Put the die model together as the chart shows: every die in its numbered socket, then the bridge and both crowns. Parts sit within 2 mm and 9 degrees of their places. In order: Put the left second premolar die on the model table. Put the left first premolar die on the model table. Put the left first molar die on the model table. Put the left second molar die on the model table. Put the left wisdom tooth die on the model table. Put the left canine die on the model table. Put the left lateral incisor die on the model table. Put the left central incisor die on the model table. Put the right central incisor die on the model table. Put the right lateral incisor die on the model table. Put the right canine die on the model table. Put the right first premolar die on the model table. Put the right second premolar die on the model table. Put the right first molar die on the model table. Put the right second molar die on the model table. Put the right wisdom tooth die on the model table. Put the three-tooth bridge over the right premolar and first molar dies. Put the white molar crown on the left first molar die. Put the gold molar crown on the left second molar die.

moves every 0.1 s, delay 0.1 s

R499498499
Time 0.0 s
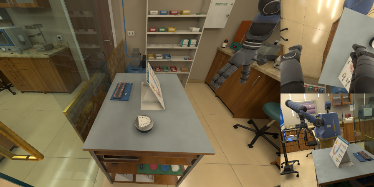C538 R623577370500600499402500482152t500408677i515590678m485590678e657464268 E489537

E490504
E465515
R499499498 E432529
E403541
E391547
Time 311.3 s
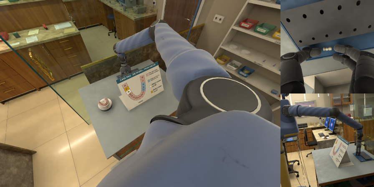C553 R468709454513598483596492528034t500471658i515528660m485527660e528565408 E455552

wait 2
R501498498
Rt500503500i500496500m500496500
R500499498t500504500m500495500
Ri500496500m500495500
Rt500503500i500496500m500495500
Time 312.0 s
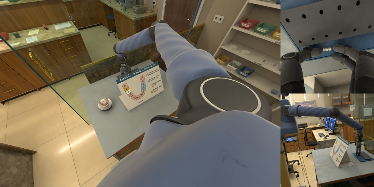C553 R468709454513598483596492528029t500473658i515525660m485525660e528565408 E455552

Rt500503500i500496500m500495500
Rt500503500i500496500m500495500
Rt500503500i500496500m500495500
Rt500503500i500496500m500495500
Rt500501500i500499501m500495500
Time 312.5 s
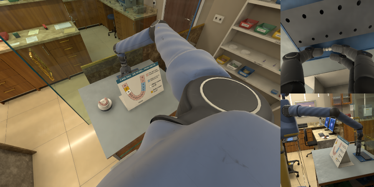C553 R468709454513598483596492528018t500478659i515520660m485517660e528565408 E455552

Rt500499500i500501500m500495500
Rm500495500
Rm500495500
Rt500499500m500495500
Rt500503499i500499500m500500499
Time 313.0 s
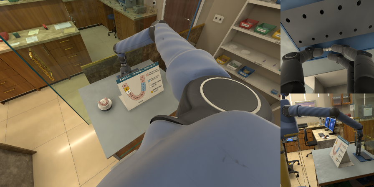C553 R468709454513598483596492528015t500477659i515520659m485510660e528565408 E455552

Rt500505499i500497500m500500499
Rm500500499
hold
Ri500496499
hold
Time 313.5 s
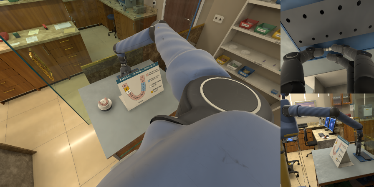C553 R468709454513598483596492528012t500479659i515520660m485509659e528565408 E455552

hold
R501497499
R501496499
R500493498
R500491498
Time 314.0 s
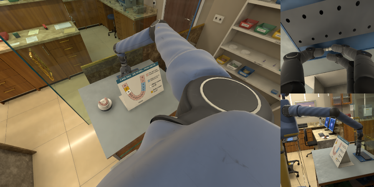C553 R468709454513598483596492528012t500480659i515520661m485508659e529565408 E455552

R500487498
R499486499
R497485502500501500500
R495487505499502501500
R492488510499503501500
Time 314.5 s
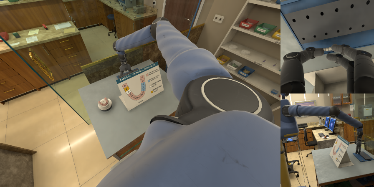C553 R467703455512598483596493527012t500480659i515520661m485508659e529562409 E455552

R490489514499504502500
R488491517499505502500
R489493517498505502500
R488496515499504502500
R491499513499504502500
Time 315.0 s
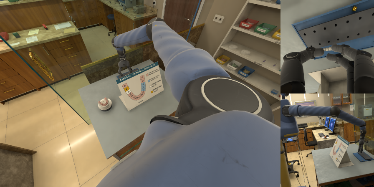C553 R462699463508598480598496520012t500480659i515520661m485508659e522563408 E455552

R494504508
R497506504
R498505501501501500500
R499502500
R501500499
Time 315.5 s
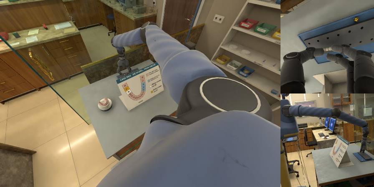C553 R459701468505597478599498516012t500480659i515520661m485508659e515567406 E455552

R501499498t500504499i500495498m500499500
hold
hold
hold
hold
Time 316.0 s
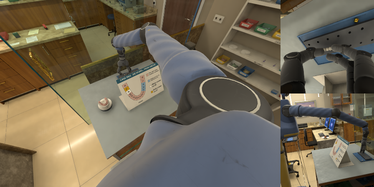C553 R459702468505598479599498516011t500480659i515521661m485508659e515568406 E455552

hold
R501498497
hold
R501498497
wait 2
R500500497
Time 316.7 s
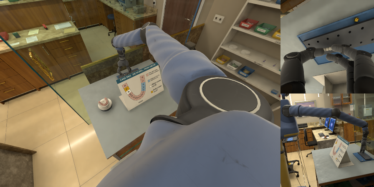C553 R459702468505598479599498516011t500480659i515521661m485508659e515568406 E455552

R500502497
R501504497
R501504498
R500503498499500501500
R500501497
